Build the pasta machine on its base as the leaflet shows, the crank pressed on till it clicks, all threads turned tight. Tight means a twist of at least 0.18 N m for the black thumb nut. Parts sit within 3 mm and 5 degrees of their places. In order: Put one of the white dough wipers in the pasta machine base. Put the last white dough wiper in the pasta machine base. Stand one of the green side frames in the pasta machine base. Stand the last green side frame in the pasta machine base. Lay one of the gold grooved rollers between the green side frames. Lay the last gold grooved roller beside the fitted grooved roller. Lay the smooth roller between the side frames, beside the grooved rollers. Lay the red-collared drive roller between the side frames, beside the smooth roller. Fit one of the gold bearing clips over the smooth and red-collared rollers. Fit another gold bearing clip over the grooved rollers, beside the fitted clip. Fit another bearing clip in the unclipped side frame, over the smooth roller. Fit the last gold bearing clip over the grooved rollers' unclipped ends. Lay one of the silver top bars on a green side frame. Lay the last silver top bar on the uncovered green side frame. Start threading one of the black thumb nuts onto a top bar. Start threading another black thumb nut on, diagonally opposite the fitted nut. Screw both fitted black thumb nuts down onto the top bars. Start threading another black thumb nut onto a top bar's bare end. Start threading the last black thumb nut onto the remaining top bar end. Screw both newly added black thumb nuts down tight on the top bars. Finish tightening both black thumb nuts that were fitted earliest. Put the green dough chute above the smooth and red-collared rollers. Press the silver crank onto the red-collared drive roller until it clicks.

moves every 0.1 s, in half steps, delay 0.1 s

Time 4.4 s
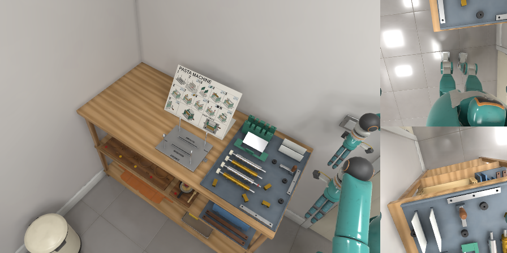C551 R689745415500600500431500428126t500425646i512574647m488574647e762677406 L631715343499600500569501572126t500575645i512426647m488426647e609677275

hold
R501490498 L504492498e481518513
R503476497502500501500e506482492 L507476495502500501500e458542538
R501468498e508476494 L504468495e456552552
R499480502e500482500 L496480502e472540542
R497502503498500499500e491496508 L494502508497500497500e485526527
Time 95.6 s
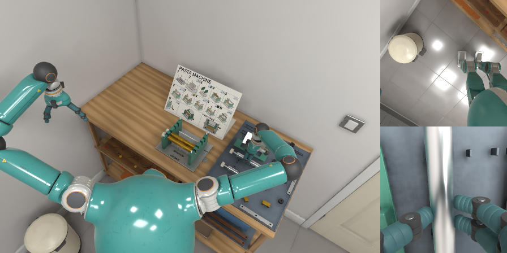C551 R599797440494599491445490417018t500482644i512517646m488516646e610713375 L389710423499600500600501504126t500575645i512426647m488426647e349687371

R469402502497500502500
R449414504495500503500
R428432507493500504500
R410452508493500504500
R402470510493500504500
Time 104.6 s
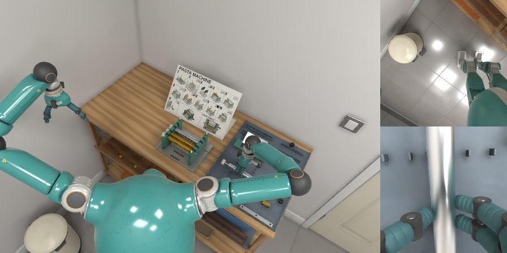C551 R585796420497600495445494417018t500483644i512518646m488518646e610708358 L389710423499600500600501504126t500575645i512426647m488426647e349687371

R441412527489500509500
R422434538485500511500
R408460545484500512500
R403478551482500513500
R402488554480500514500e471508618
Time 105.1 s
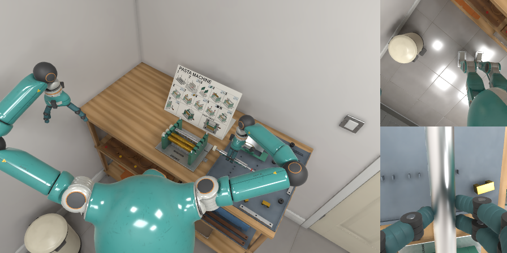C551 R569776427490598484446481418018t500483644i512518646m488518646e609709371 L389710423499600500600501504126t500575645i512426647m488426647e349687371

R405492559480500514500e458506616
R408494564482500513500e451508608
R413498570479500512500e442518609
R420492578482502513500e434520602
R425492582482500513500e424522597
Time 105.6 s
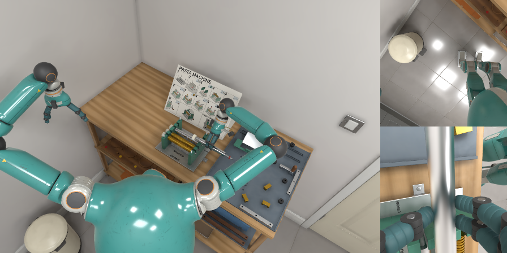C551 R543774443478592466449460424018t500483644i512518646m488518646e598712402 L389710423499600500600501504126t500575645i512426647m488426647e349687371

R430494586482500513500e411526595
R433494589482500513500e403530588
R442498584484502512500e399532576
R449504575485502511500t500529485
R462520554491500508500
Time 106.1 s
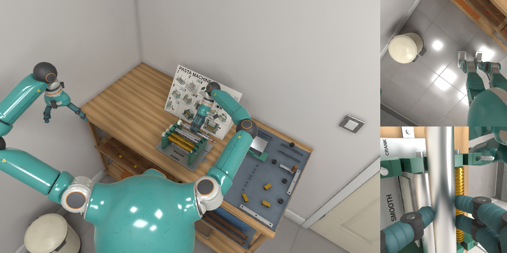C551 R524772466468581451454441433018t500483644i512518646m488518646e573720426 L389710423499600500600501504126t500575645i512426647m488426647e349687371

R475540533495500503500
R491532517498502501500
hold
hold
hold
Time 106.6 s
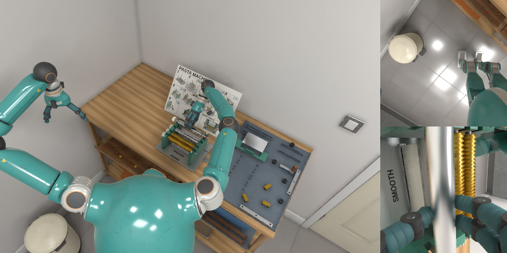C551 R518778474465577447457436436018t500482644i512517646m488517646e559726433 L389710423499600500600501504126t500575645i512426647m488426647e349687371

R501508502493498504500
R504518502489498509500
R501524502
R503524501497500502500
R502528499
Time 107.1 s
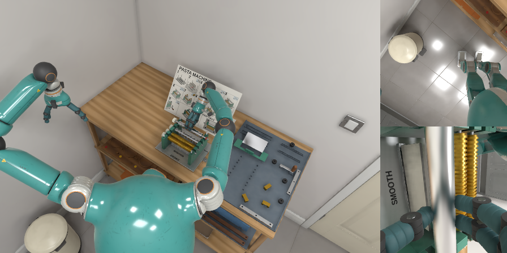C551 R519781474462573443460432439018t500482644i512517646m488517646e555731435 L389710424499600500600501504126t500575645i512426647m488426647e349687371

R499534498
R500528500
R500522500
R500512500
hold
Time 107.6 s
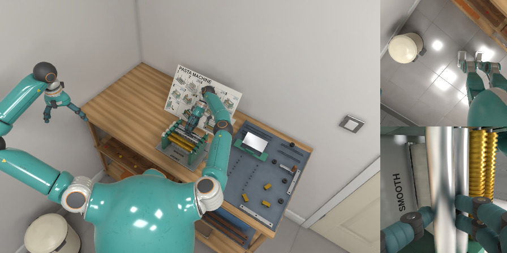C551 R519789474462573442460431440018t500482644i512517646m488517646e554735435 L389710423499600500600501504126t500575645i512426647m488426647e349687371

hold
R500502500t500515494i500487495m500486495
Rt500499500i500499500m500499500
Rt500499500i500501500m500501500
Rt500498500i500502500m500503500
Ri500502500
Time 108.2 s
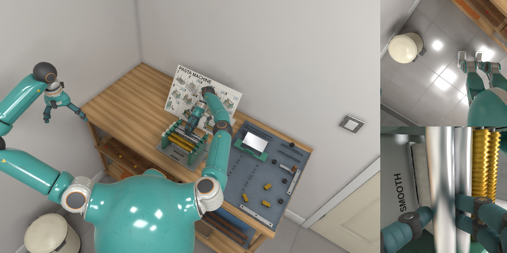C551 R519789474462573443460431440022t500480645i512519646m488519646e553735435 L389710423499600500600501504126t500575645i512426647m488426647e349687371

hold
R502486503503500498500i500501500
R506458510507500496500
R507426512512500493500
R503404505518500487500t500499500m500501500
R502400499522500485500i500501500
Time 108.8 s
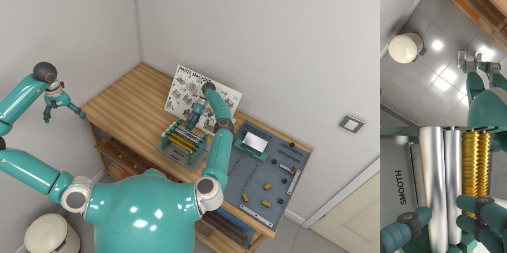C551 R520778476465578447457437435024t500479645i512521646m488521646e558725434 L389710423499600500600501504126t500575645i512426647m488426647e349687371

R501410497520500486500t500498500m500501500
R499440498513500490500
R497472499
hold
hold
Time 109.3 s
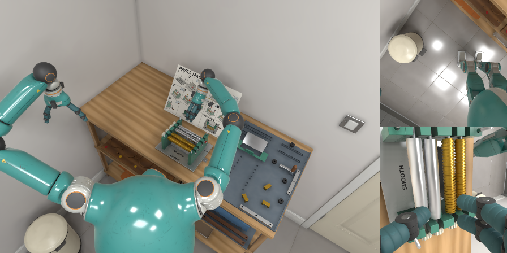C551 R520762476473586458452450428027t500477645i512521646m488522646e562715431 L389710423499600500600501504126t500575645i512426647m488426647e349687371

hold
B500500496
R500500500 B500500484
Rt500500501 B500500467
B500499451
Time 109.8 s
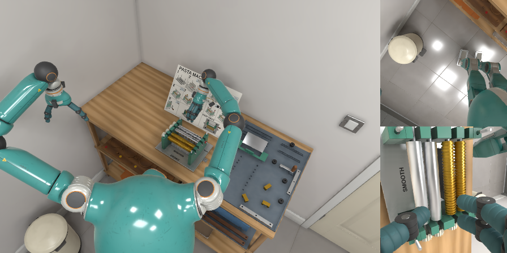C551 R522762475472586458451449429027t500477645i512521646m488522646e563715429 L390710425499600500600501502126t500575645i512426647m488426647e350687373

B500499439
B500500433
B500500435
B500500440
B500500452
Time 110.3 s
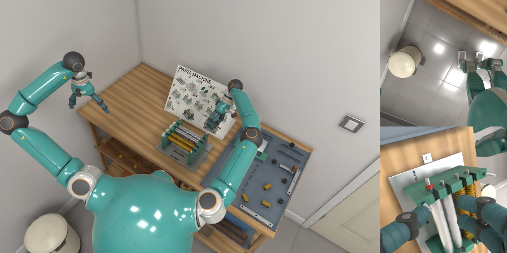C551 R550762462463586465437449442027t500477646i512521646m488522646e580715408 L410710441499600500598501480126t500575645i512426647m488426647e359687400

B500500466
R500500500 B500500484
hold
hold
hold
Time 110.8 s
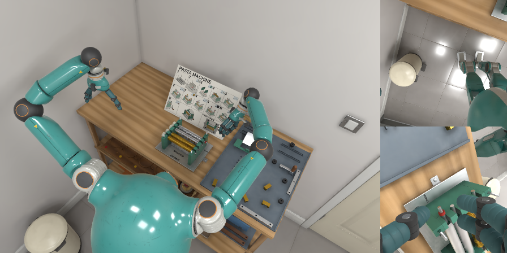C551 R562762453459586469431449449027t500477646i512521646m488522646e586715396 L421710448499600500595501470126t500575645i512426647m488426647e366687412

hold
hold
E505500
E525500
E551500
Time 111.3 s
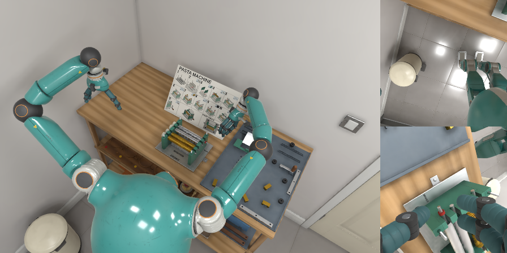C551 R562762453460586469431449449027t500477646i512521646m488522646e586715397 L421710447499600500595501470126t500575645i512426647m488426647e366687411

E570500
E566500
E544500
hold
hold
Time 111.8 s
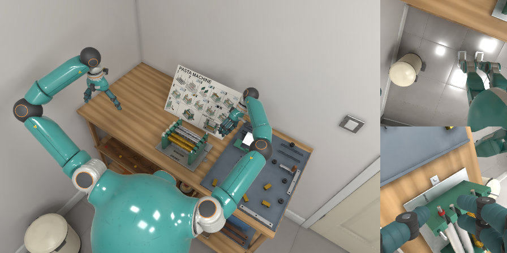C551 R562762453460586469431449449027t500477646i512521646m488522646e586715397 L421710447499600500595501470126t500575645i512426647m488426647e366687411

hold
hold
hold
hold
R520512483506484499500t500501500m500499500
R543526463512468497500
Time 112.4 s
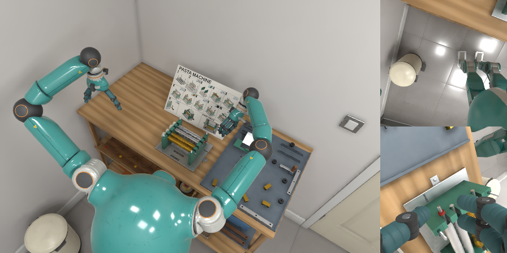C551 R562762453460586469431449448027t500477646i512522646m488522646e586715397 L421710447499600500595501470126t500575645i512426647m488426647e366687411

R561536447517458497500
R571540439520450498500
R573542435521446497500
R573544435521446497500
R573542435521446497500
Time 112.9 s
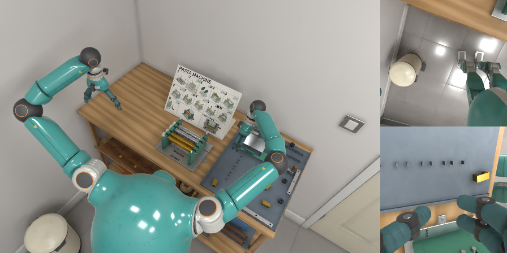C551 R582774436478593471464465414026t500478646i512522646m488521646e601716378 L421710447499600500595501470126t500575645i512426647m488426647e366687411

R575542434521446497500
R575544434520446495500
R575544434520446495500
R575542434521446497500
R573542435521446497500
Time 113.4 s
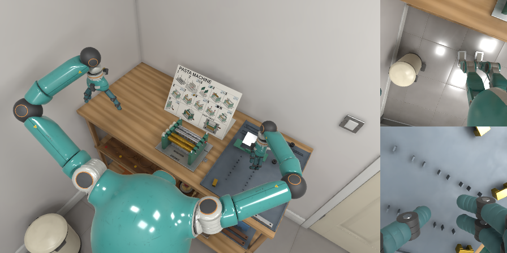C551 R600785420492598481506482402026t500478646i512522646m488521646e610717360 L421710447499600500595501470126t500575645i512426647m488426647e366687411

R573544435521446497500
R573542435520448495500
R565536442519454496500
R552530455515462498500
R529518475508476498500
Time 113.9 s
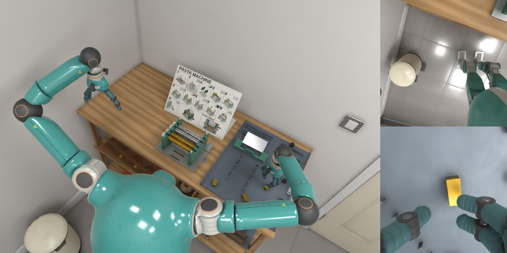C551 R620796403499600499552499414026t500478646i512522646m488521646e613715333 L421710447499600500595501470126t500575645i512426647m488426647e366687411

R511506491
hold
hold
R498518501500504500500
R498534504501506502500
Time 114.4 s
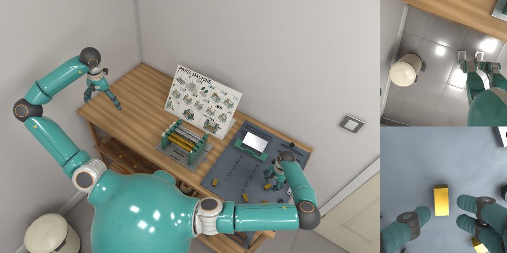C551 R621797402500600500555500417026t500478646i512522646m488521646e613715331 L421710447499600500595501470126t500575645i512426647m488426647e366687411

R498538504
R498530501
R499516498
hold
hold
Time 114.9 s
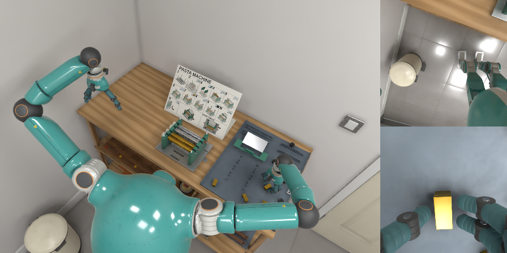C551 R621804403500600501553501415026t500478646i512522646m488521646e614717333 L421710447499600500595501470126t500575645i512426647m488426647e366687411

hold
Rt500505500i500497500m500496500
Ri500496500
Rt500506500i500496500m500495500
Rt500506500i500496500m500495500
Rt500506500i500496500m500495500
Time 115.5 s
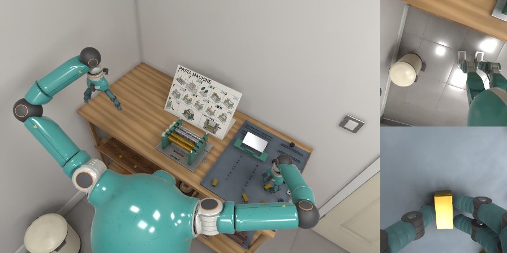C551 R621804402500600500553501415016t500484646i512518646m488516647e614717333 L421710447499600500595501470126t500575645i512426647m488426647e366687411

Rt500500499i500499500m500501500
Rt500504498i500498499m500497499
Rt500507497i500496499m500495498
R498496501i500497499
R491472508i500496499
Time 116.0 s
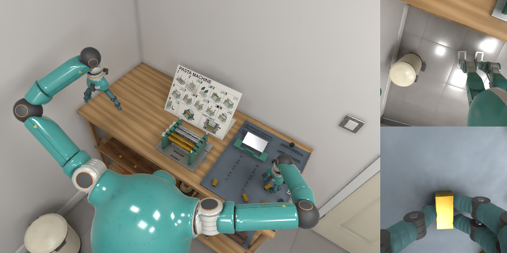C551 R621804402500600500553501415015t500485646i512517647m488516647e614717333 L421710447499600500595501470126t500575645i512426647m488426647e366687411

R477450516500496500500e498482504
R448448534500492500500
R422460549500488500500
R409472558497488499500
R408470560498488501500
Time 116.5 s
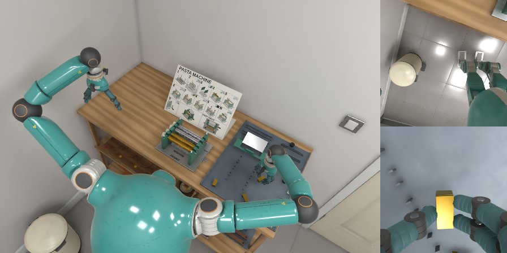C551 R608794410500600500559500419014t500485646i512517647m488516647e613715337 L421710447499600500595501470126t500575645i512426647m488426647e366686411

R408470560500486500500
R407470559500486500500e489500574
R407468559500488500500e484496578
R409470557499488503500e479498581
R408468560501486502500
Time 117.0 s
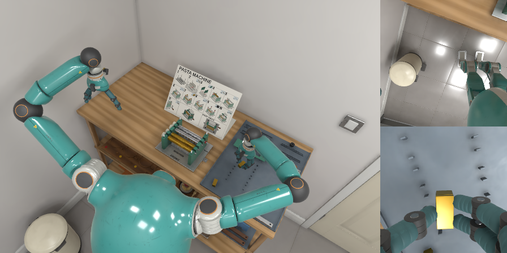C551 R581785428500600499569500427014t500485646i512517647m488516647e610716360 L421710447499600500595501470126t500575645i512426647m488426647e366687411

R409472558500486500500
R410470559500488500500
R410470559500488500500
R407470559501486502500
R407470559501486502500
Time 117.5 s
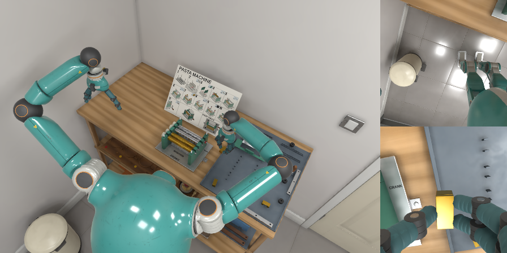C551 R556777444500600499577500436014t500485646i512517647m488516647e599716383 L421710447499600500595501470126t500575645i512426647m488426647e366687411

R409472557500488500500e433486575
R412476555500488500500
R434502542500490500500
R459528525500494500500
R484526512
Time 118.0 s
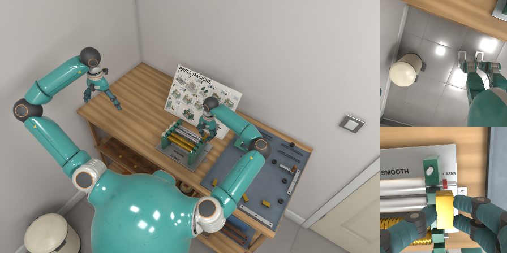C551 R537775456500600498583499444014t500485646i512517647m488516647e585715397 L420710448499600500595501470126t500575645i512426647m488426647e366687412

R496510505
hold
hold
R497504499500496500500
R494510501499492498500
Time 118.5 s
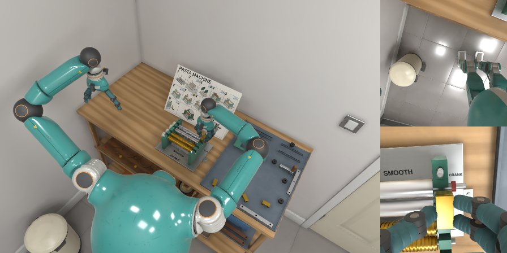C551 R536777457500600499583499445014t500485646i512517647m488516647e583717399 L421710447499600500595501470126t500575645i512426647m488426647e366687411

R497510502
R498508501
R500508500500498500500
R500508500
R502504499500500500500t500505498m500494498
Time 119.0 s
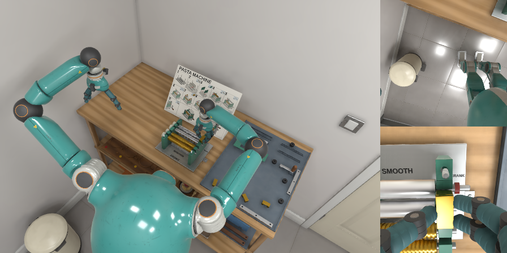C551 R535780457501600498585499448014t500485646i512517647m488516647e582718400 L421710447499600500595501470126t500575645i512426647m488426647e366687412

R500502500
R500500500
hold
hold
R500504500t500504499i500497499m500496499
R500510500502500499500t500503499
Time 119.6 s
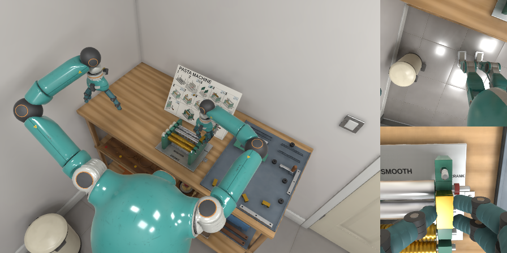C551 R535780457501600498585499448014t500485646i512517647m488516647e582718400 L421710447499600500595501470126t500575645i512426647m488426647e366687411

R500514500m500497499
R500512500i500498499
Rt500503499
R500502500
hold
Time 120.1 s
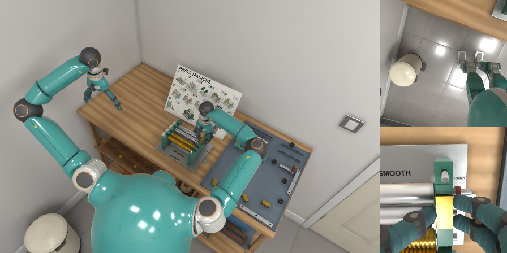C551 R535783457501600499585499448015t500485646i512517646m488516647e582719400 L421710447499600500595501470126t500575645i512426647m488426647e366687412

hold
Rt500501500i500499500m500499500
Rt500501500i500500501m500500501
Rt500499500i500502500m500502500
Rt500497500i500503500m500503500
Rt500496499i500504499m500504499
Rt500494500
Rt500496500i500501500
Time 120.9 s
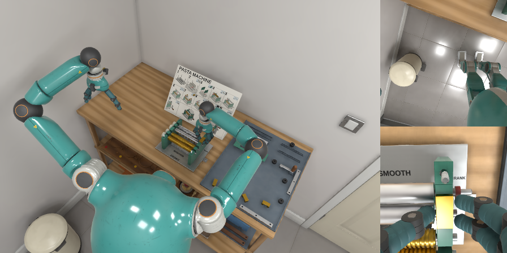C551 R535783457501600499585499448022t500481646i512521646m488520647e582719400 L421710447499600500595501470126t500575645i512426647m488426647e366687412

hold
R500484500
R502454496502502499500
R521450480502512499500
R548474452500526500500
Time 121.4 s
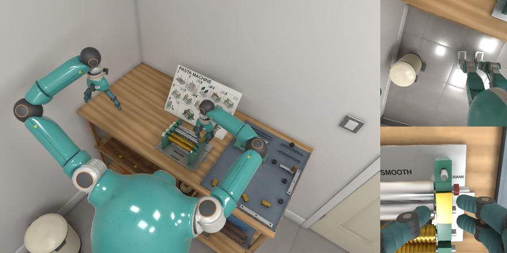C551 R535778457501600500585499447026t500478646i512521646m488521647e583717400 L421710448499600500595501470126t500575645i512426647m488426647e366687412

R569502433498538501500
R577516426501542502500
R577522426500542500500e564496417
R575524427498542501500e556494415
R577524426498542501500
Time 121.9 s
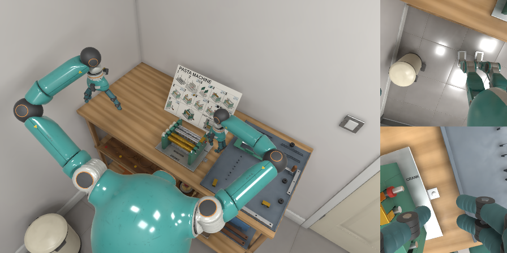C551 R554778438501600500561499420026t500478646i512521646m488521647e601714377 L421710447499600500595501470126t500575645i512426647m488426647e366687411

R576528424498542501500
R577522426500542500500
R577522426500542500500
R577524426500542500500
R577524426500542500500
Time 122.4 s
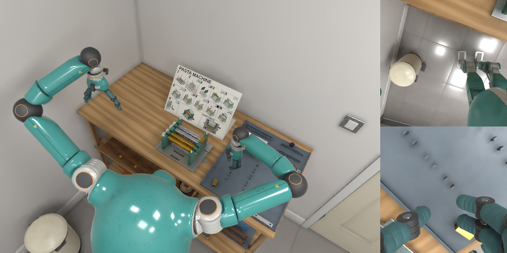C551 R575785418500600500525500403026t500478646i512521646m488521647e612714351 L421710447499600500595501470126t500575645i512426647m488426647e366687411

R577522426500542500500
R576522424500542500500
R575524427500542500500
R577524426500542500500
R577522426500540500500
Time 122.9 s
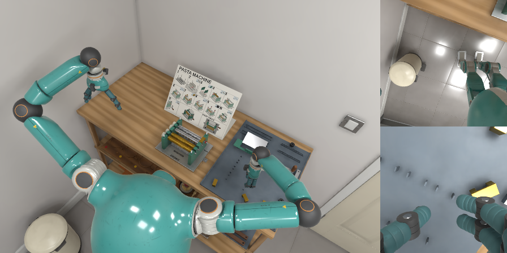C551 R593791400500600500490500401026t500478646i512521646m488521647e612712331 L421710447499600500595501470126t500575645i512426647m488426647e366687411

R577522426500540500500
R570522430500540500500
R562518439498534501500
R542512458500522500500
R519506481499510498500
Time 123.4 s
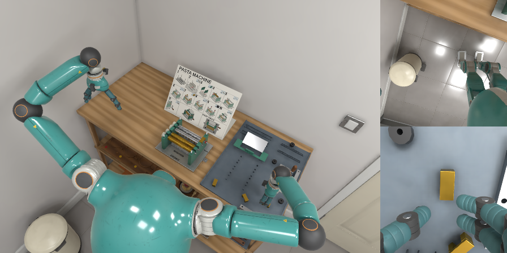C551 R612796381499600500455500411026t500478646i512521646m488521647e608707313 L421710447499600500595501470126t500575645i512426647m488426647e366687411

hold
R499500503500500500500
hold
hold
R498516501
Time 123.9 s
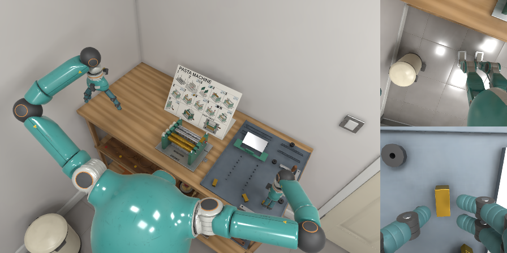C551 R615797379500600500451500413026t500478646i512521646m488521647e607707312 L421710447499600500595501470126t500575645i512426647m488426647e366687411

R498534504
R498536504
R498528501
R500516500
hold
